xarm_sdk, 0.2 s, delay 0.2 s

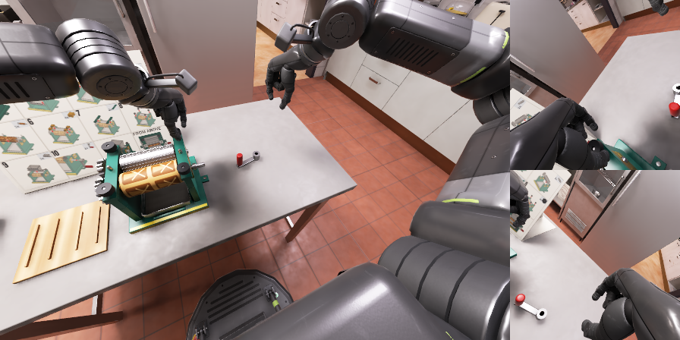R 503 -278 1011, -1 0 -100, 99 16 0, 21, tips 15 22 124, 15 72 125, 6 44 74, -10 40 66, -21 39 59. L 537 -16 957, -1 0 -100, -90 44 1, 21, tips 16 -21 125, 15 -71 125, 6 -43 74, -10 -40 66, -21 -39 59. Base. Camera 141 -37 1264, 53 -28 -80, -40 -91 6
right.set_servo_cartesian([503.3, -278.4, 1010.7, -179.7, -0.3, 99.3])
right.set_gripper_position(182)
right.move_thumb(14.7, 22.0, 124.2)
right.move_index(15.2, 71.5, 125.3)
right.move_middle(6.2, 43.5, 74.0)
right.move_ring(-10.2, 40.0, 65.7)
right.move_little(-21.1, 39.4, 59.2)
left.set_servo_cartesian([537.1, -16.4, 957.0, 179.5, -0.2, -116.2])
left.set_gripper_position(186)
left.move_thumb(16.3, -21.0, 124.9)
left.move_index(15.2, -71.0, 125.1)
left.move_middle(5.8, -42.9, 73.8)
left.move_ring(-9.7, -40.0, 65.8)
left.move_little(-21.3, -39.4, 59.4)
base.move(0.0, 0.0, 0.0)

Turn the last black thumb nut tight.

right.set_servo_cartesian([504.3, -275.3, 1011.0, -179.7, -0.1, 99.4])
right.move_thumb(14.7, 21.5, 124.8)
right.move_index(15.1, 71.2, 125.3)
right.move_middle(6.1, 43.6, 74.2)
right.move_ring(-10.4, 40.1, 65.9)
right.move_little(-20.8, 39.3, 59.1)
left.set_servo_cartesian([519.6, 8.1, 956.3, 179.7, -0.3, -116.1])
left.set_gripper_position(162)
left.move_thumb(14.6, -22.9, 124.6)
left.move_index(15.3, -70.2, 125.5)
left.move_middle(5.7, -43.1, 74.2)
left.move_little(-21.1, -39.5, 59.4)
